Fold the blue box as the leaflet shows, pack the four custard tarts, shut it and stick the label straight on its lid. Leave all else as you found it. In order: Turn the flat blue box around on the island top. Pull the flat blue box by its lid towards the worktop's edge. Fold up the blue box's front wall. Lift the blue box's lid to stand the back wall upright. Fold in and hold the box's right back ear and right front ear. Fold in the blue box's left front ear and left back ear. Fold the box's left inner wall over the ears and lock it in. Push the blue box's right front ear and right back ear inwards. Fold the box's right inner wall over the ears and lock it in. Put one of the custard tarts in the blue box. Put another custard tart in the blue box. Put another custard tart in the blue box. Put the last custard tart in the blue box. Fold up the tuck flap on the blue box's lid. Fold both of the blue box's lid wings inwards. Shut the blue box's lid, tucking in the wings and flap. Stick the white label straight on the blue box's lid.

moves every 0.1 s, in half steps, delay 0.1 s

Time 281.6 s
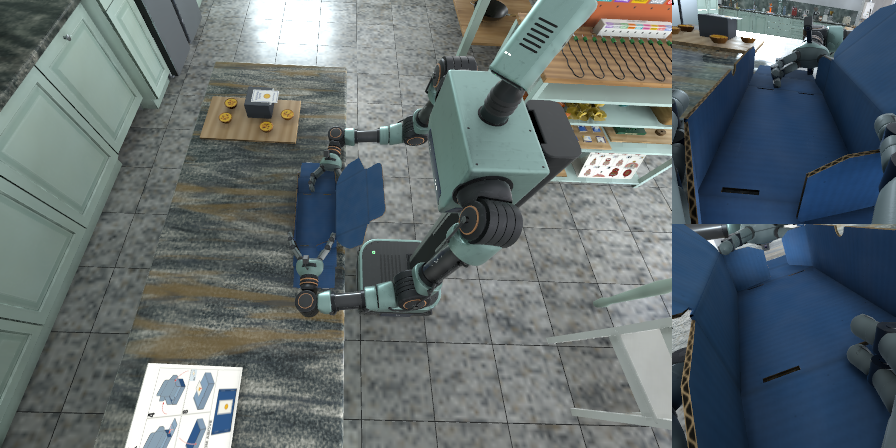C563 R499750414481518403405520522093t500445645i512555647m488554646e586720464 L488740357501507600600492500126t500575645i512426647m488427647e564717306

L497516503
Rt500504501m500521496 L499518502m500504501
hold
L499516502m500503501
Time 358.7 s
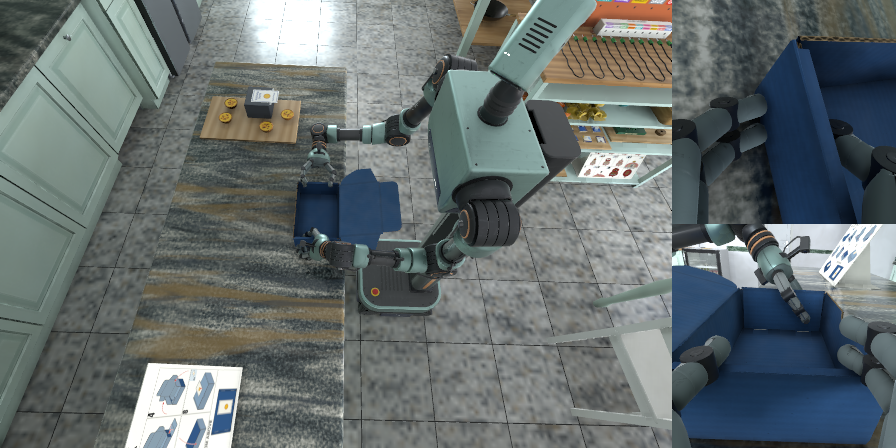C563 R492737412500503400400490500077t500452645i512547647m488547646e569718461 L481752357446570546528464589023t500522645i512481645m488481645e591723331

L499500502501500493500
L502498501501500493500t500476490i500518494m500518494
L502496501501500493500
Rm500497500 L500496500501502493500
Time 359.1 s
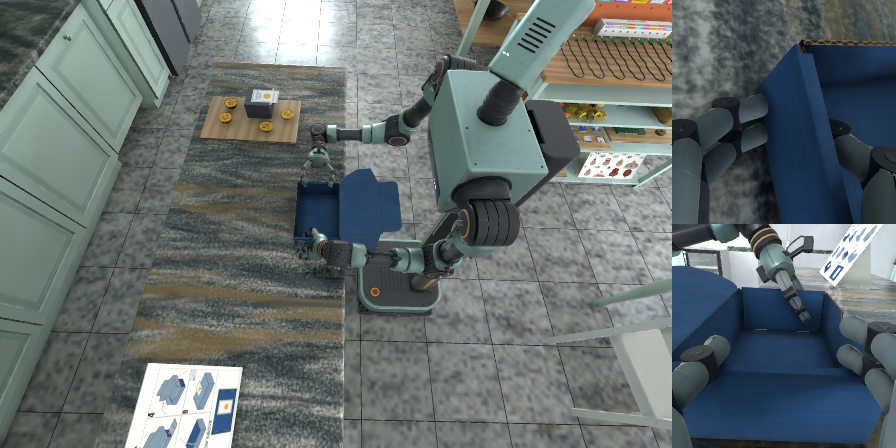C563 R492737412500503400400490500078t500451646i512547647m488547646e569718461 L481752357449573546526462589021t500520645i512482645m488482645e589723331

Rt500499499 L501494498502502491500
L501492498502500491500
L500492497501500493500
hold
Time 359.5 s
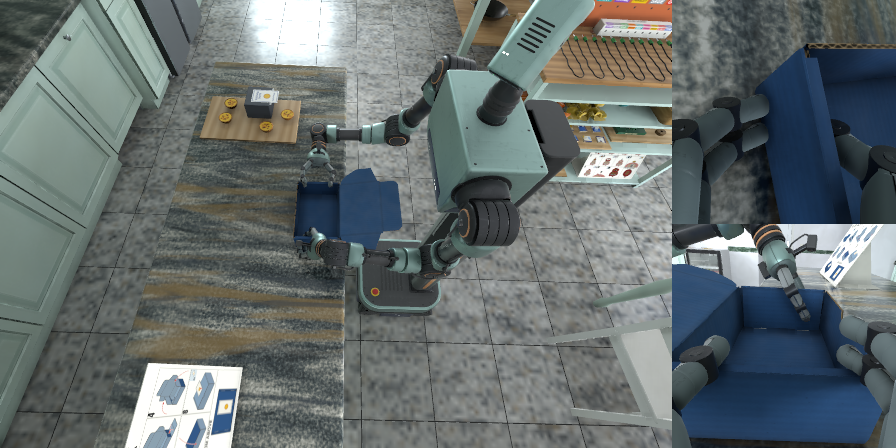C563 R492737412500503400400490500078t500452645i512547647m488546646e569718461 L481751357453576546524461589021t500520645i512483645m488482645e586723330

L501498498504502498500
L500500497513508500500
Rm500498500 L500502494523514501500
Rt500499500 L499500492528518501500
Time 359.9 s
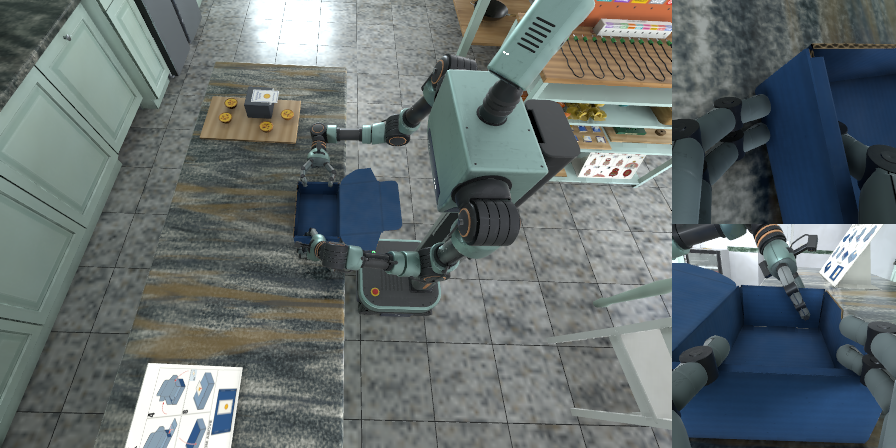C563 R492737412500503400400490500078t500452645i512547647m488546646e569718461 L481751357455573551527457586018t500518645i512483645m488483645e585723327

L499498492528516501500
L500494494520512501500
L500492497511506502500
Rm500499501 L500492500499500502500
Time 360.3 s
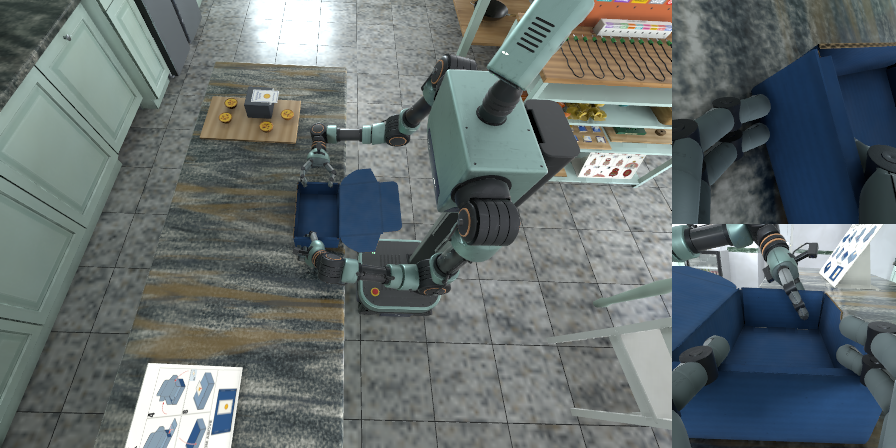C563 R492737412500502400400490500078t500452645i512547647m488546646e569718461 L481751356459567562532447579019t500519645i512482645m488482645e583723317

L502492504489496501500
L502492507484492500500
Rt500499500 L502494507483488498500t500481490m500517493
Rt500499500 L500498506490494499500t500480490i500519493m500520492
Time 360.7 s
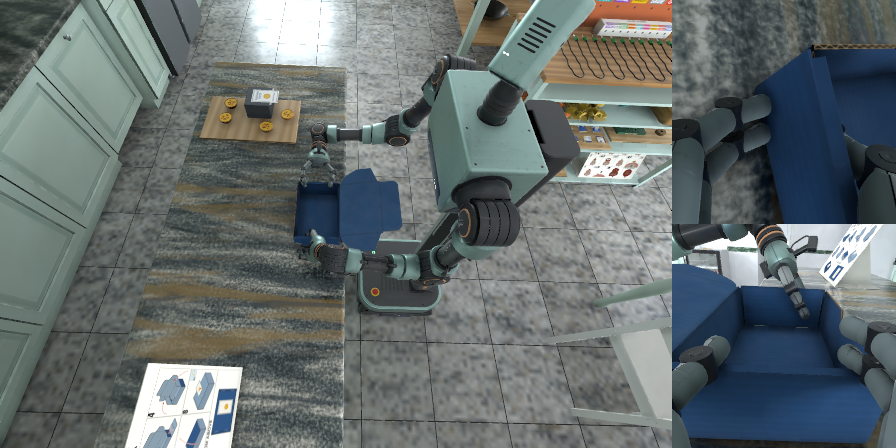C563 R492737412500503400400490500078t500452645i512547647m488547647e569718461 L481750356455574550526457587015t500516644i512484645m488484645e584723325

Rt500500501m500498500 L500500503497500500500
Rt500499500 L500500500
hold
Lt500483493i500515495m500516494
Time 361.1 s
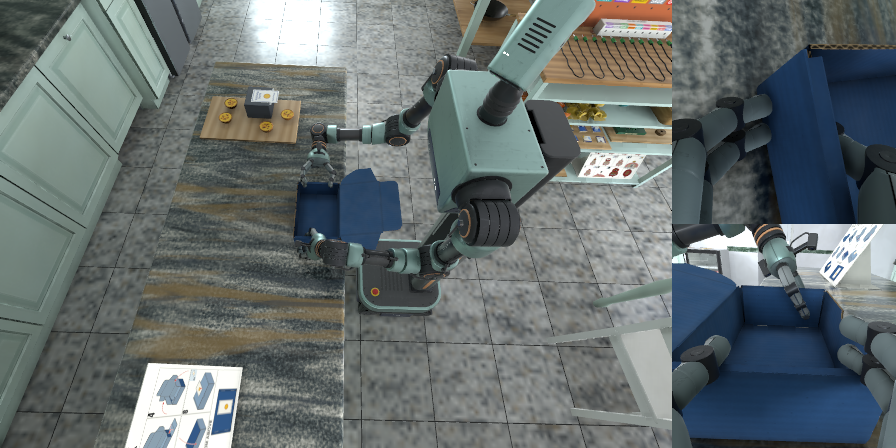C563 R492737412500503400400490500078t500452646i512547647m488547647e569718461 L481750356454576546524461589014t500515643i512484645m488484645e585723330

L499502504502500504500t500488496i500511497m500512496
L499506504501500508500t500492497i500509497m500510497
Rt500499500 L498510506501500511500t500494498i500507498m500508497
Rm500497500 L498510509501500511500t500496499i500506498m500507498
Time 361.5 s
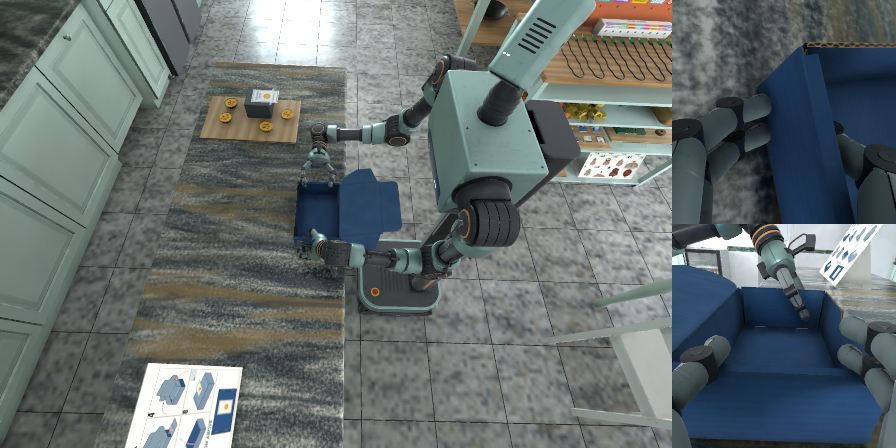C563 R492737412500503400400490500078t500452646i512547647m488547647e569718461 L481751356451574546525462589014t500515644i512484646m488484646e587723330

L498512509501502511500t500497499m500506498
Rt500499500 L496514510502502510500t500498499m500505499
Rm500497500 Lt500498499m500504499
Li500504499
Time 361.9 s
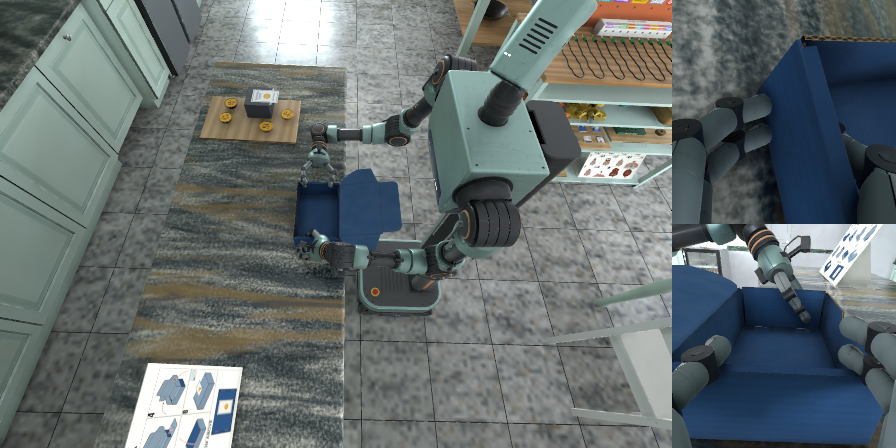C563 R492737412500503400400490500078t500453646i512547647m488548647e569718461 L481752356445570546529464589015t500517644i512484645m488484645e590723330

Rm500496500 Lt500498500m500503500
hold
Lt500496499i500507498m500506499
L498508509501500498500t500488495i500513495m500512496
Rm500496500 L498506509501500496500t500480490i500519492m500519493
Rt500498500 L498504506501502493500t500480490
Rm500496500 L498502506i500520493m500519493
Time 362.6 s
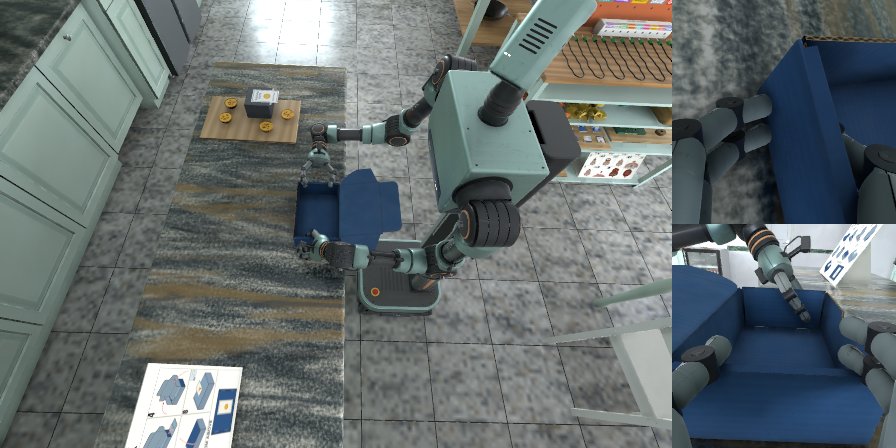C563 R492737412500503400400490500077t500453646i512547647m488547646e569718461 L481752357446571546528464589014t500515644i512484645m488484645e590723331

Rt500498499 L499500504502502494500
L499498504502502494500
L499496504502502494500i500519492
L500496503502500494500
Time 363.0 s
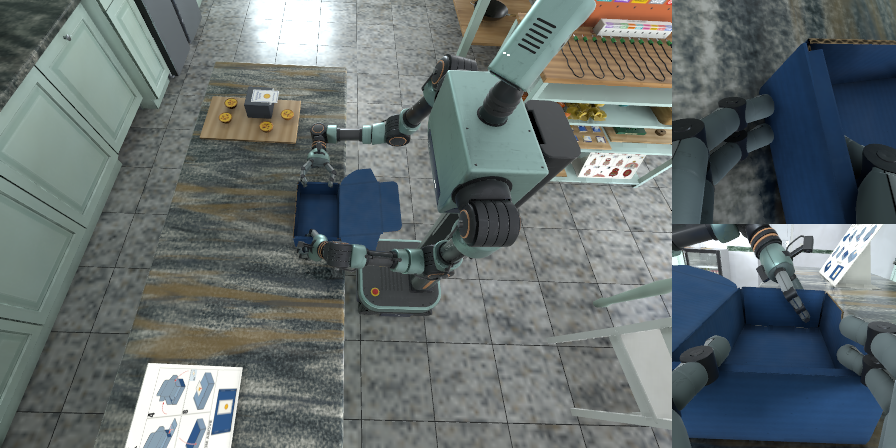C563 R492737412500503400400490500078t500452645i512547647m488547646e569718461 L481752356449573546527463589010t500513643i512486645m488486645e588723330

L500494503504500493500
Rt500499500 L502494501504502493500
L500494500504502493500t500485493m500518492
L500494500
